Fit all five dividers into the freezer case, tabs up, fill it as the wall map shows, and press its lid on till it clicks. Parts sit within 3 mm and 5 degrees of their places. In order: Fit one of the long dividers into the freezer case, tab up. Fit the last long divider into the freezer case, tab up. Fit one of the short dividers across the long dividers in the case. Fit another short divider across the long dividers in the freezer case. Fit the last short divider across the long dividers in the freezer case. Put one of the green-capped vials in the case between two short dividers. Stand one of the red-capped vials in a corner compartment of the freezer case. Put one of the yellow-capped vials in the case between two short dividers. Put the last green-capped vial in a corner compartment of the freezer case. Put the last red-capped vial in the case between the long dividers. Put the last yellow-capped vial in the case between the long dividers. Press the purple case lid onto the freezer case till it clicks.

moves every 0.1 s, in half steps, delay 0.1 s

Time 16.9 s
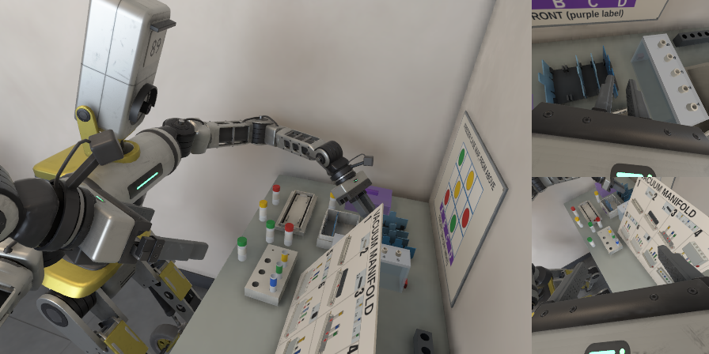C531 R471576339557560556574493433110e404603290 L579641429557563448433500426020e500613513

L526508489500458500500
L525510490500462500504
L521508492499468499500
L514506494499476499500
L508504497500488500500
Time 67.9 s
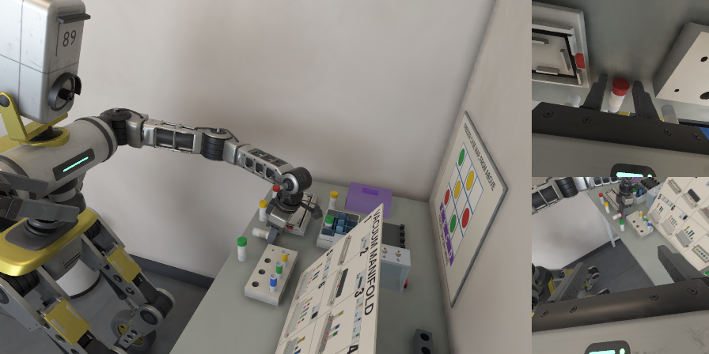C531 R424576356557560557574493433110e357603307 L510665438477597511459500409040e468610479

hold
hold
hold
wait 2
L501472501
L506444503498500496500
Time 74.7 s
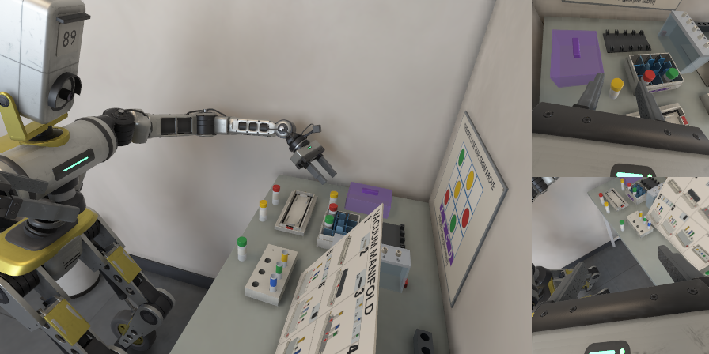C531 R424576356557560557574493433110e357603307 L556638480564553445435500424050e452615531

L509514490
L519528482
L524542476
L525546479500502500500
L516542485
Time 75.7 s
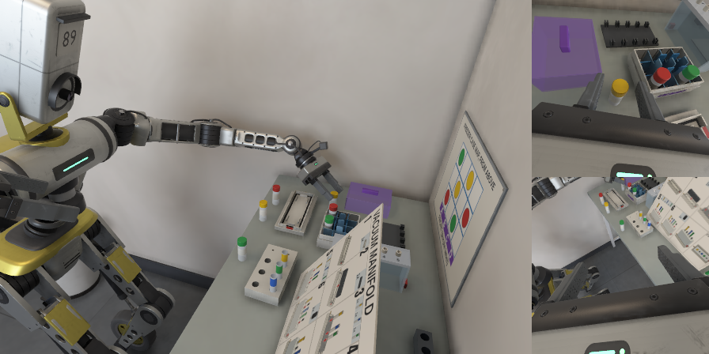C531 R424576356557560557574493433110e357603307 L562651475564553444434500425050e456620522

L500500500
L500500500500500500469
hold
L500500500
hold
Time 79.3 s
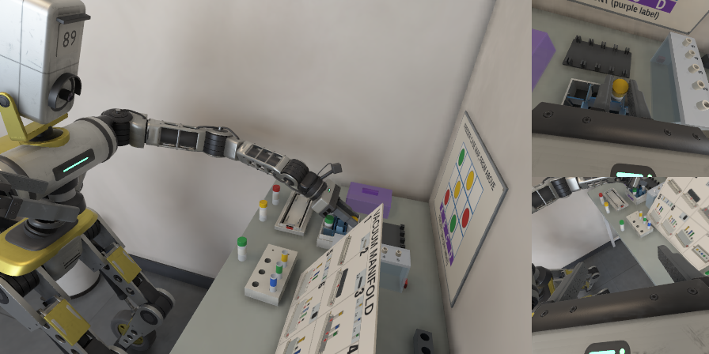C531 R424576356557560557574493433110e357603307 L568648436579554471466500406023e467616495

hold
hold
L500500500500500500510
hold
hold
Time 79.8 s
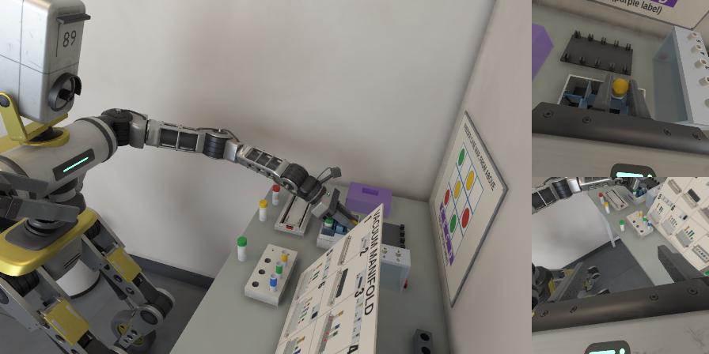C531 R424576356557560557574493433110e357603307 L568650436580553471466500406033e466617495

hold
L499496501
L494472500
L486448498500502500503
L450452490500512500500
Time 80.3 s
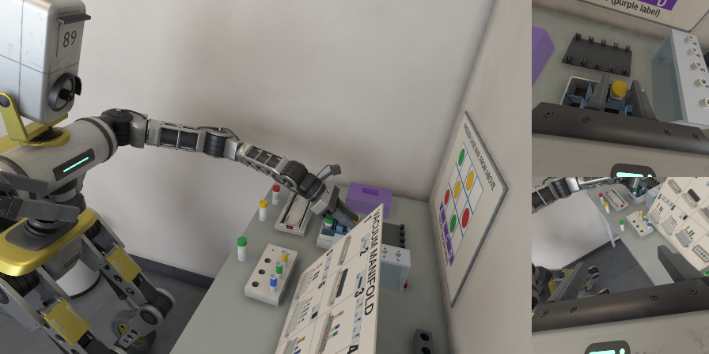C531 R424576356557560557574493433110e357603307 L567646436580553471466500406036e466617496

L409472484500520500500e484494577
L386490483500524500500e476498586
L383494480500526500505e472498578
L381500479500528500500
L381500479500528500500
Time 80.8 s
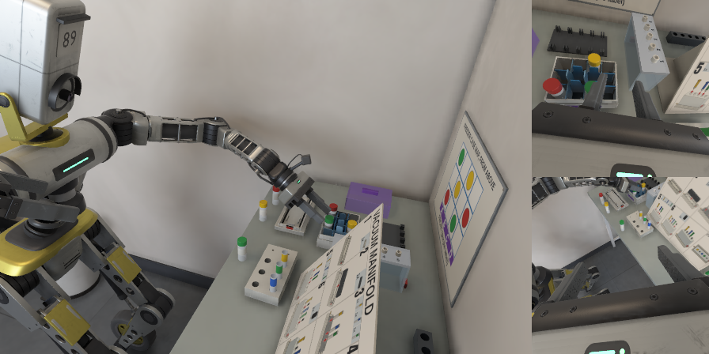C531 R424576356557560557574493433110e357603307 L542640432573553457449500414041e462615514

L379500479500526500500
L380498477501526501505
L381498479501528501500e476492538
L380498480499528501503e476492535
L380498480499526501500e479490532
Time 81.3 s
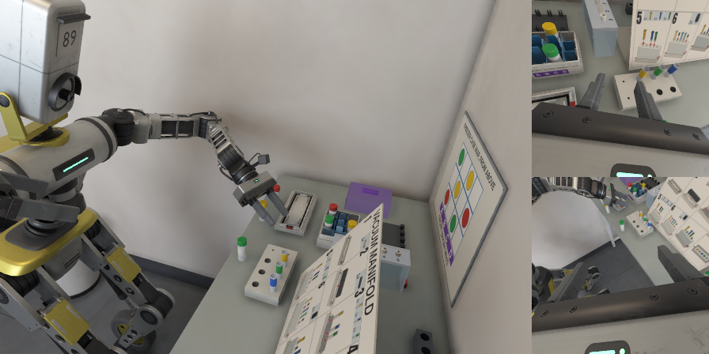C531 R424576356557560557574493433110e357603307 L511639427561553441430501429049e455615527

L384498481500526500500
L404498483500522500500
L430500488500516500500
L463502493
hold
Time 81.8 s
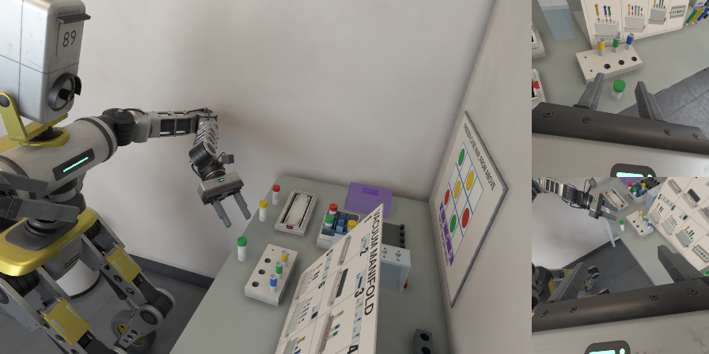C531 R424576356557560557574493433110e357603307 L486639423549552430418501443049e450614533

L500500500500502503500
hold
L500500500500500500500
hold
hold
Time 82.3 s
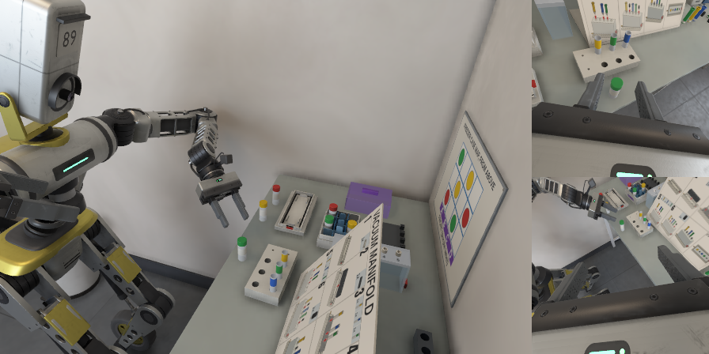C531 R424576356557560557574493433110e357603307 L486639423548553430418500443049e450613533

L508514488
L516528479
L520540472
L520544475
L515540481
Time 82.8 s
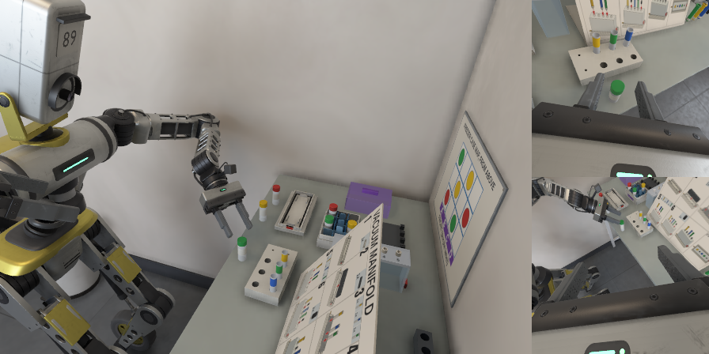C531 R424576356557560557574493433110e357603307 L489645419548553430418500443049e452617529

L507532490
L501518496
L501510499
hold
hold
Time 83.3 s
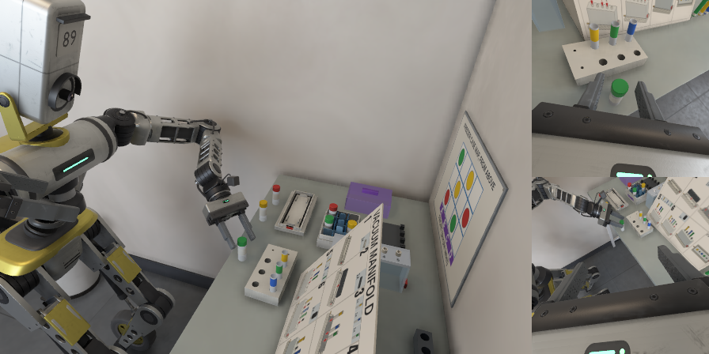C531 R424576356557560557574493433110e357603307 L490651417548553430418500443049e453621526

L500500500500500500470
hold
hold
hold
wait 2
L501474501
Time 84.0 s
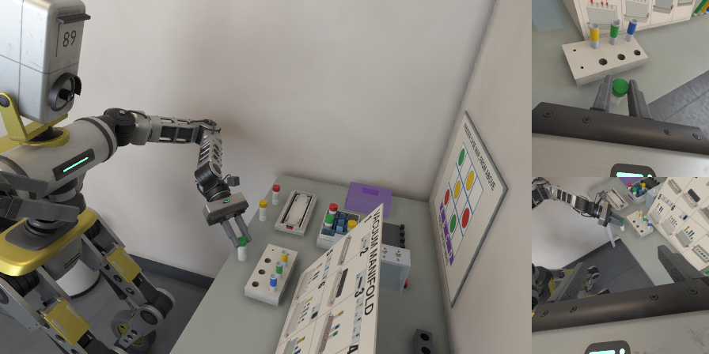C531 R424576356557560557574493433110e357603307 L490651417548553430418500443024e453621526

L507448504e507468504
L526432516500494500500e507458507
L552434529500486500500
L577450543500480500500
L590466550500476500500
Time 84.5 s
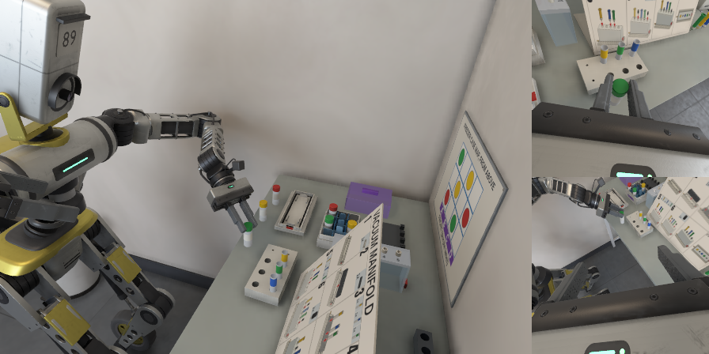C531 R424576356557560557574493433110e357603307 L496639420551553433420500439024e454614528

L595476554500476500500
L596478555500476500500
L595478556500474500500
L593478555500474500500e508488491
L595478554500474500500e511484488
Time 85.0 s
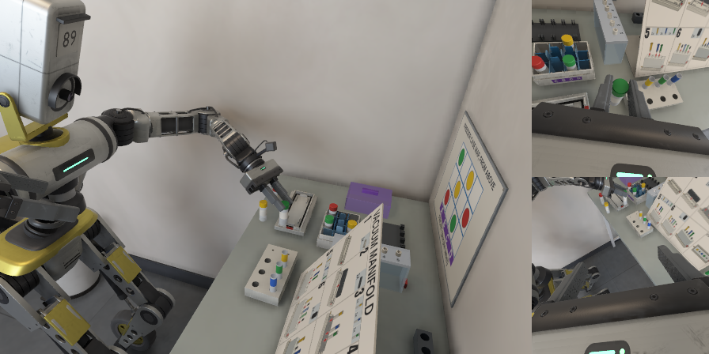C531 R424576356557560557574493433110e357603307 L521632434565553445436500424024e454611528

L595478554501476499500
L593478555501476499500
L592478557500474500500
L590482555500474500500
L586486551500476497500
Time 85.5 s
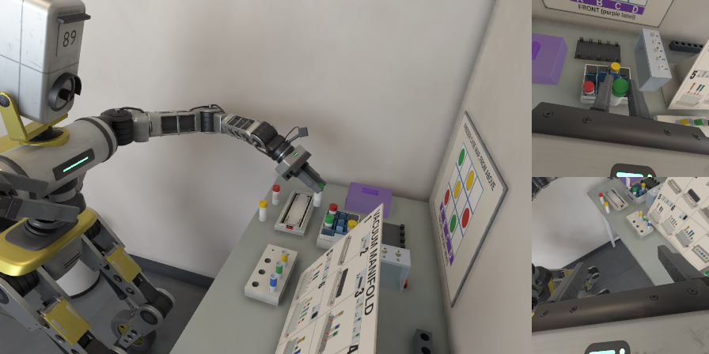C531 R424576356557560557574493433110e357603307 L546626448575554462455500411024e458608523

L560508535500484497500
L532526518500492500500
L512524508500496500500
hold
hold
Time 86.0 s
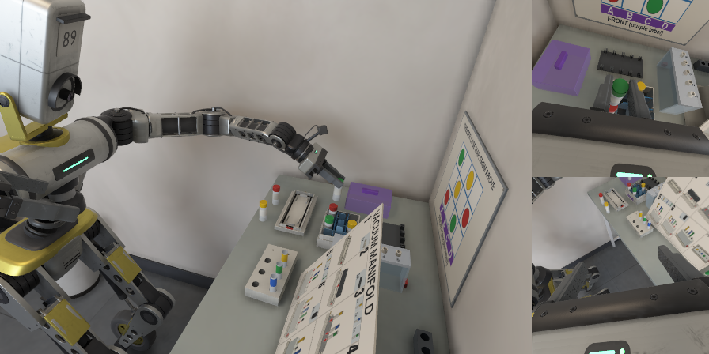C531 R424576356557560557574493433110e357603307 L560628456580553471466500406024e461609518

hold
L525504490
L550510481
L564516474
L561520477
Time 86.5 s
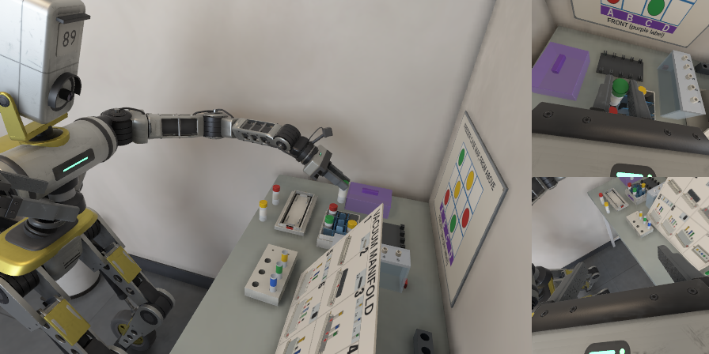C531 R424576356557560557574493433110e357603307 L565629454580553471466500406024e463609513

L540528485
L517538494
L503544500
L500542500
L500542500
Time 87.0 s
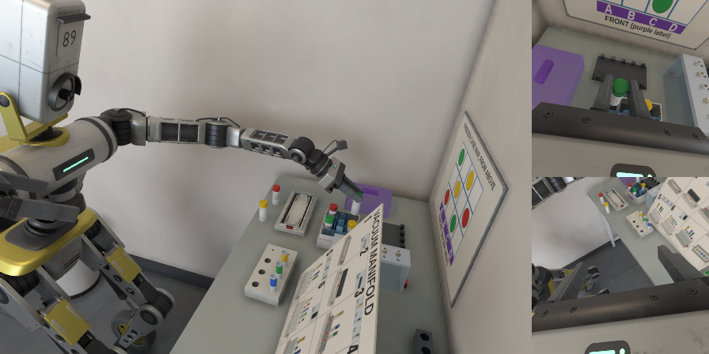C531 R424576356557560557574493433110e357603307 L573637451580553471466500406024e466611501

L500546500
L499546501
L500540500
L500524500
hold
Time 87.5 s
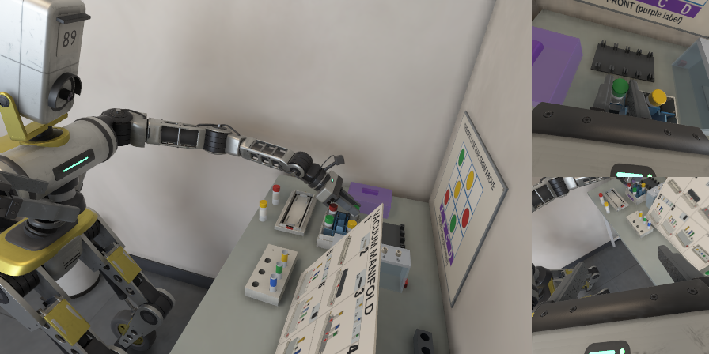C531 R424576356557560557574493433110e357603307 L573649451580553471466500406024e466616500

hold
hold
L500500500500500500510
hold
hold
hold
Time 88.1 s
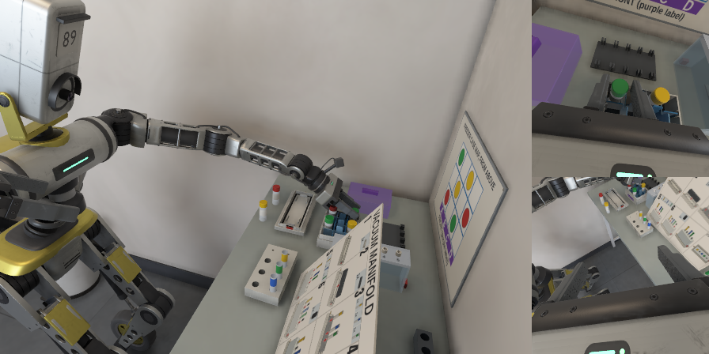C531 R424576356557560557574493433110e357603307 L573650451580553471466500406034e466617500

L500488500
L499464501500498500500
L479452511500492503500e496474534
L447458525500484503503
L423472540502476504505
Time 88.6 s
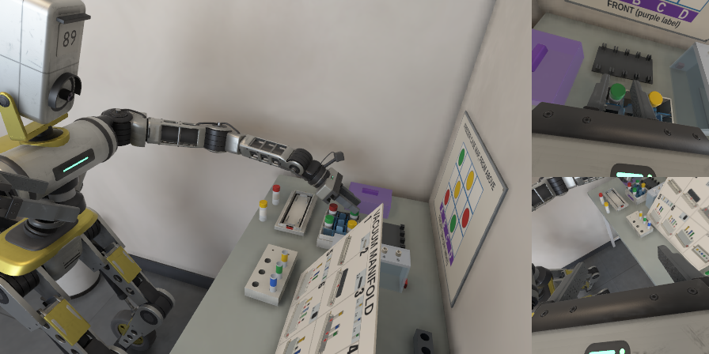C531 R424576356557560557574493433110e357603307 L572644452580554473469500405034e465614503

L410486545500472506500
L406494547500472506500
L404496546500472506500
L404496546500470506505
L404496546500470506500
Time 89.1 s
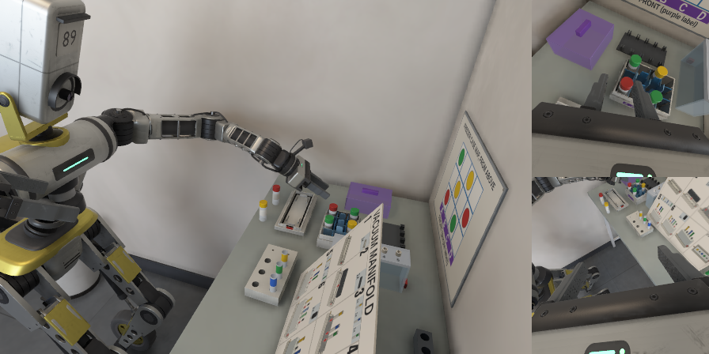C531 R424576356557560557574493433110e357603307 L549639463582557493492500400039e458613523

L403496547502470507503e475488539
L405496548500470508500
L404496546499470507500
L406498544499472507500
L417496541500474506504
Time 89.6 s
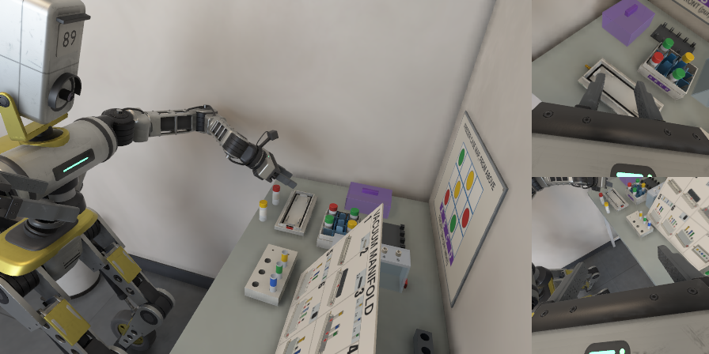C531 R424576356557560557574493433110e357603307 L523638476578561515519499402047e451611533

L436498531500480506500
L460500517500488503500
L482502508500494503500
hold
hold
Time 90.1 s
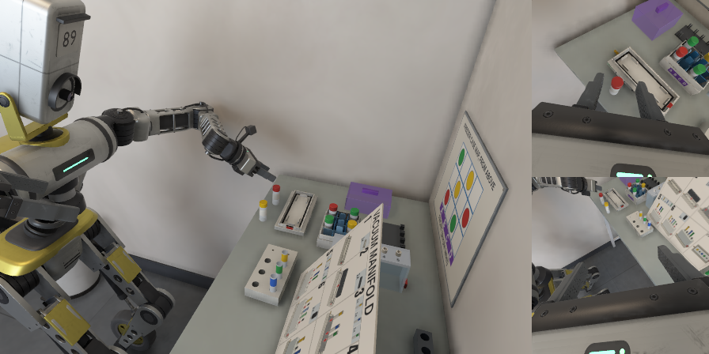C531 R424576356557560557574493433110e357603307 L509637483574563526533500406051e447610537

hold
L511514502
L523528507
L529542510500502500500
L529546510
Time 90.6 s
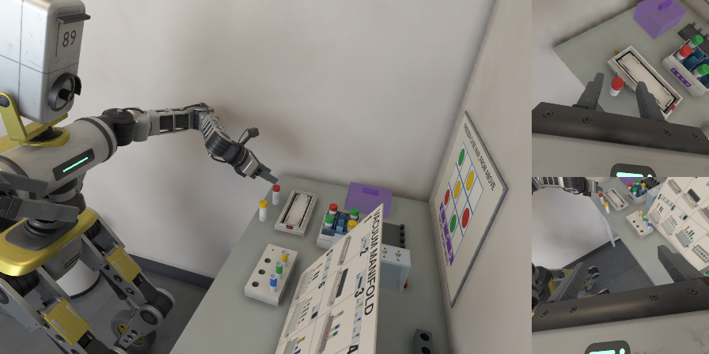C531 R424576356557560557574493433110e357603307 L511640483573563526533500406051e447611537

L523542507
L511532502
L504518501
L501510501
hold
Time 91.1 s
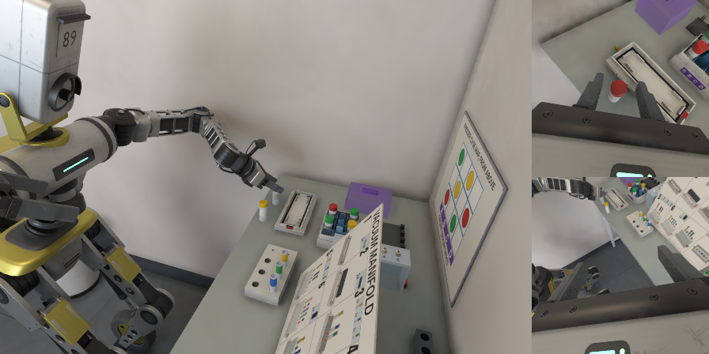C531 R424576356557560557574493433110e357603307 L516649485573563525533500405051e447614537

hold
L500500500500500500468
hold
hold
hold
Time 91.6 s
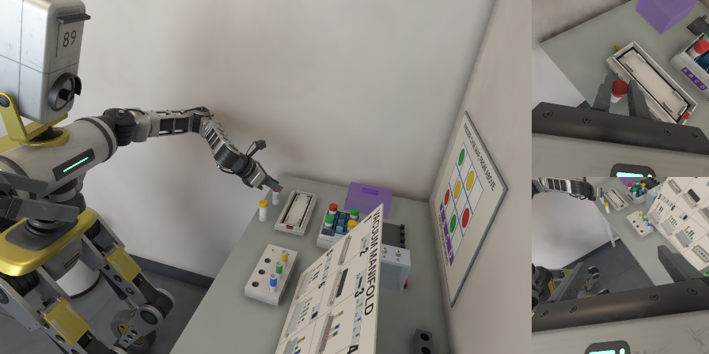C531 R424576356557560557574493433110e357603307 L516650485573563525533500406024e447614537

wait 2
L501474499
L505448494500502500500e506480500
L519434476500512500500e514476491
L535434456500522500500
L548450438500530500500
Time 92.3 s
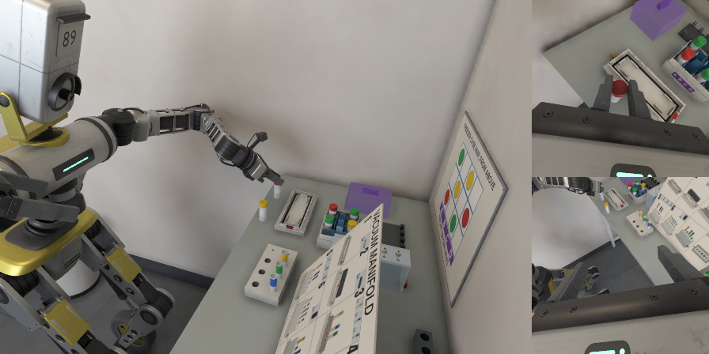C531 R424576356557560557574493433110e357603307 L518641483574563523529500404023e448611536

L556468429501534499500
L558480428500538497500
L556482427499538499500
L556480427499536499500
L557480425500536500500
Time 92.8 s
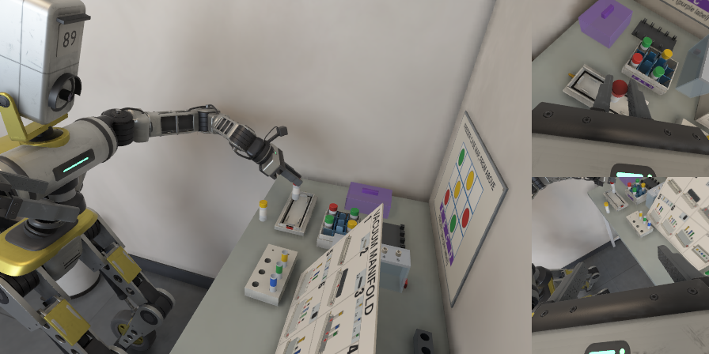C531 R424576356557560557574493433110e357603307 L532632465578563499499500400023e455610528

L556482427500538500500
L555482428500538500500
L555482428499536499500e527488446
L555482428499536499500e528484439
L553484430500536500500
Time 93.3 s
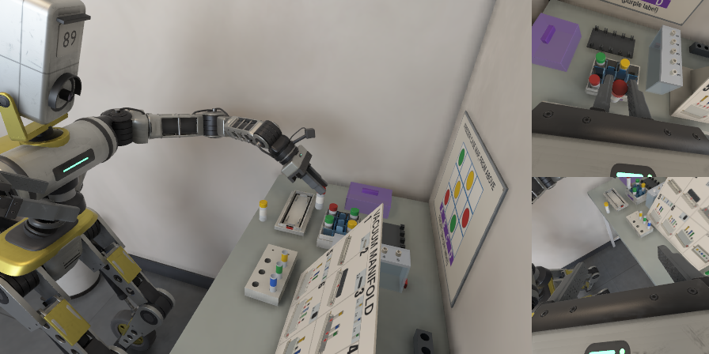C531 R424576356557560556574493433110e357603307 L547627445573563474466500406023e463608515

L549490434500534500500
L535510453500524497500
L519530474500514497500
L508528491
hold
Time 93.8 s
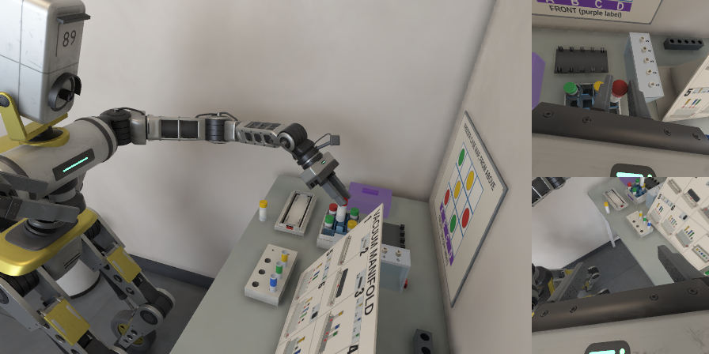C531 R424576356557560557574493433110e357603307 L557628431565563457444501417023e467607500

hold
hold
L499518501500500503500
L499534501
L499540501
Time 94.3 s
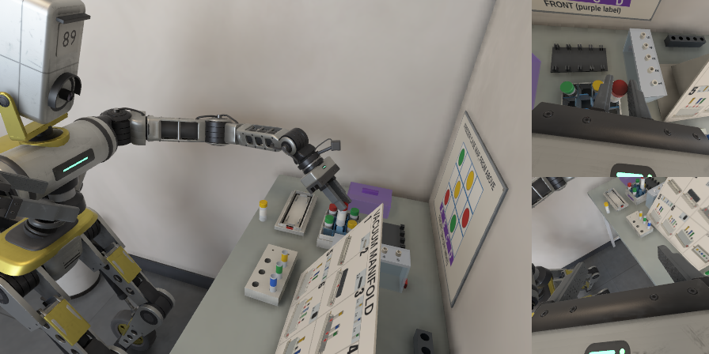C531 R424576356557560557574493433110e357603307 L557631431564563456443500418023e467608500

L500534500499498501500
L500532500
L499534499
L499538499
L500542500
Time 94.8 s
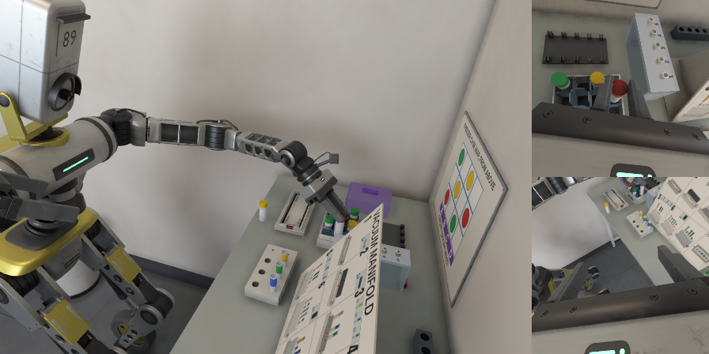C531 R424576356557560557574493433110e357603307 L557640431564563456444499417023e466612500

L500540500
L499534501
L499520501
hold
hold
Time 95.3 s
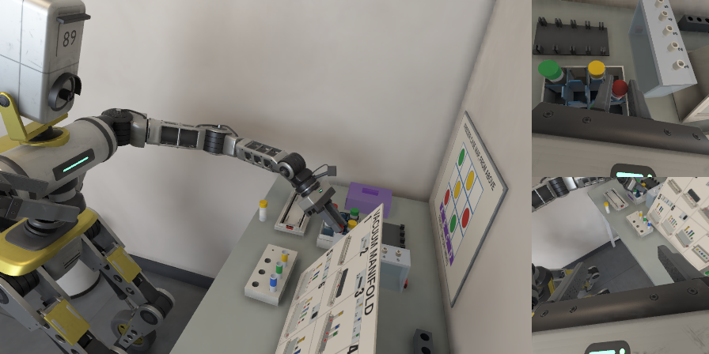C531 R424576356557560557574493433110e357603307 L557649431564563456444499417023e466616500

hold
L503498500
L504498498500500500510
hold
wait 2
L499496501
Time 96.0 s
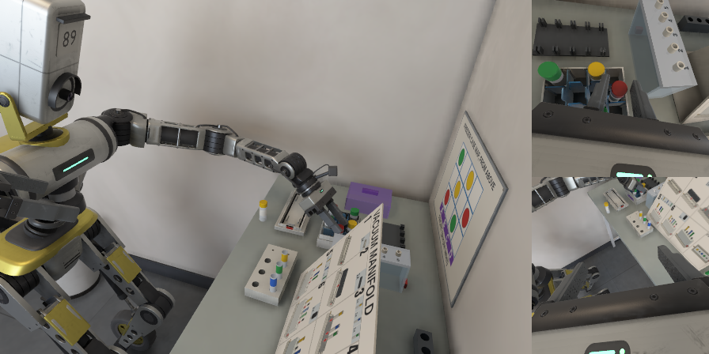C531 R424576356557560557574493433110e357603307 L558648431564564456444499417033e466616499

L496472502
L488450508500498500503
L456452525500492500500
L421470542500486500506
L403488553500482500500
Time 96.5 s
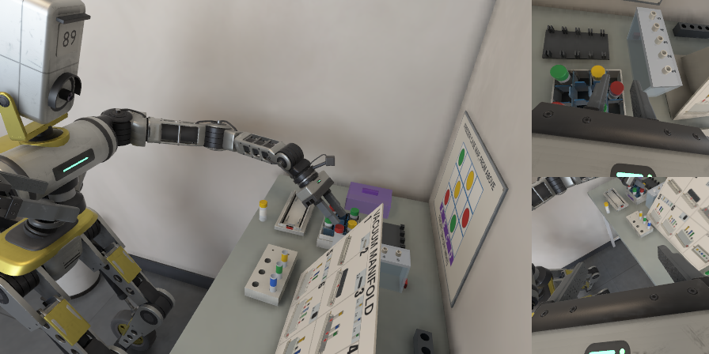C531 R424576356557560557574493433110e357603307 L553641433565563458446499416033e465614505

L399496554500480500504
L398498553500480500500
L396496554500480500503e458490570
L396496554501480501500
L396498554501480501503
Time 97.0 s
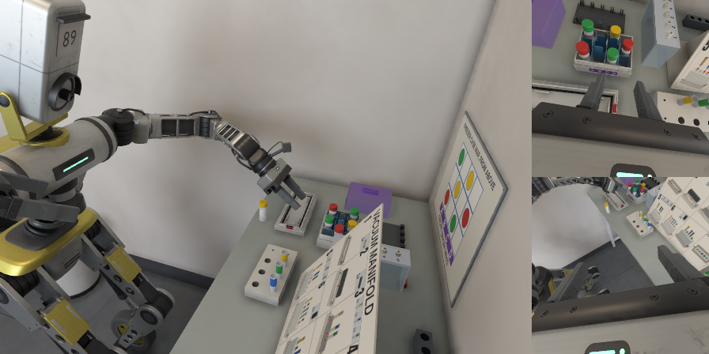C531 R424576356557560557574493433110e357603307 L527638447572563470462500408045e455613527

L399498554500480500500
L403498553500480500500
L418498542501484501500
L439500531501488501500
L468502517
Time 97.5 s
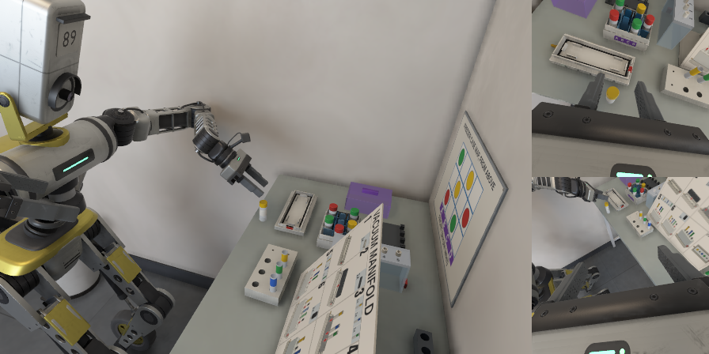C531 R424576356557560557574493433110e357603307 L502637461576562483478500402048e444610540

L490502508500498500503
L500500500
hold
hold
hold
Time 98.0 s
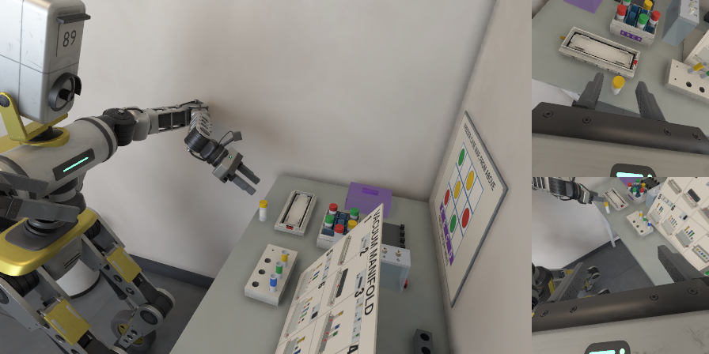C531 R424576356557560557574493433110e357603307 L498637463577562485481500402051e442610542

L513514498
L524530495500498503500
L531544493
L532548491e512512487
L522542493
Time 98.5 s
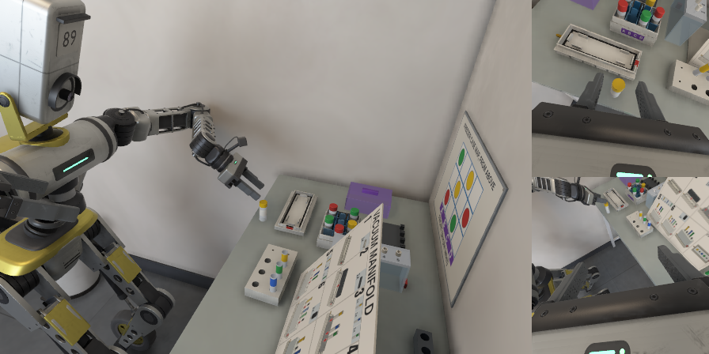C531 R424576356557560557574493433110e357603307 L502642462576564486482500402051e444612540

L511530497
L504518498
L503510500
hold
hold
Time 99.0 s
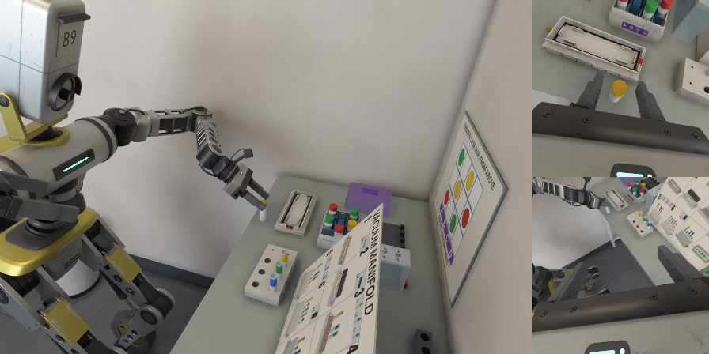C531 R424576356557560557574493433110e357603307 L505650461576563486482500402051e445614539

L500500500500500500468
hold
hold
hold
hold
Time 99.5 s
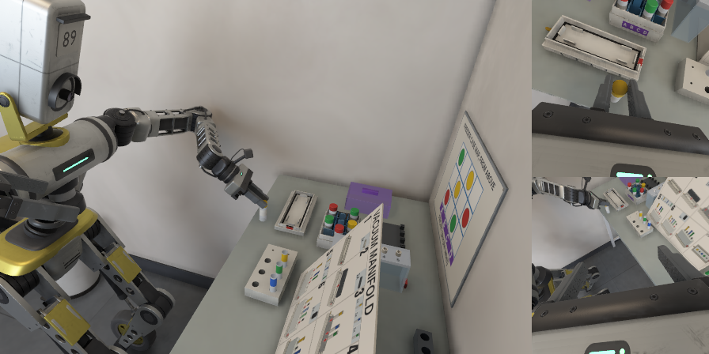C531 R424576356557560557574493433110e357603307 L505650461576563486482500402023e445614539

hold
L500474500
L507446498
L531430493500502500500
L559432486500506500500
L584446479500508500500
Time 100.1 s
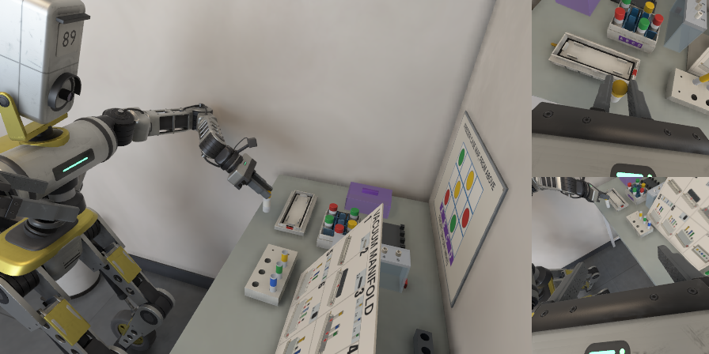C531 R424576356557560557574493433110e357603307 L510639460576564485481500402023e446612538

L598460476499508499500
L604470475499508499500
L604472475500508497500e539490449
L604472475501508499500
L604472475501508499500
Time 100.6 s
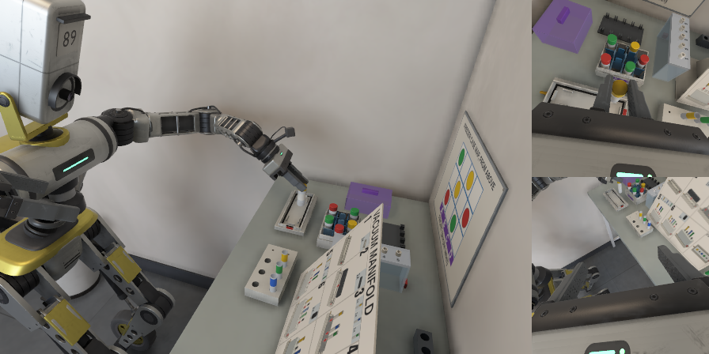C531 R424576356557560556574493433110e357603307 L536629454574564479473500404023e456610526

L602474474499510499500
L597480477499508499500
L569504484501506499500
L538526491
L515526498
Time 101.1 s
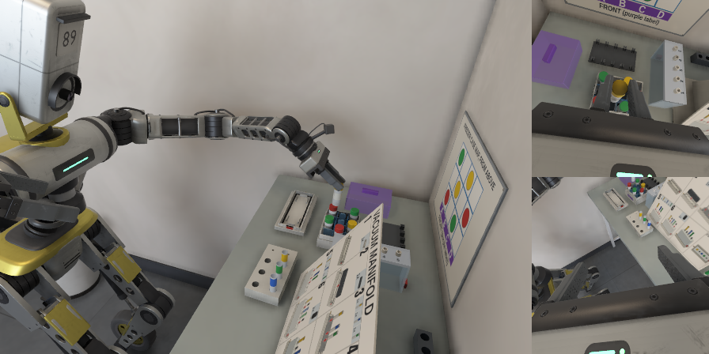C531 R424576356557560556574493433110e357603307 L558626448573564474467500406023e465607509

L506510500499500499500
hold
hold
L514512497
L527526492
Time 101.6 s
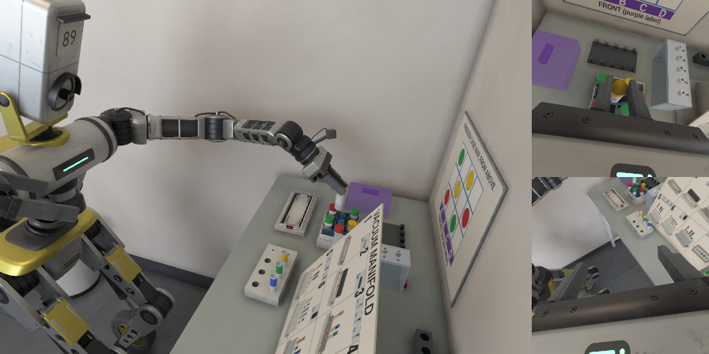C531 R424576356557560557574493433110e357603307 L560628448573563474466500406023e465608507

L519536491
L506538497
L499538501
L501538501
L500542500
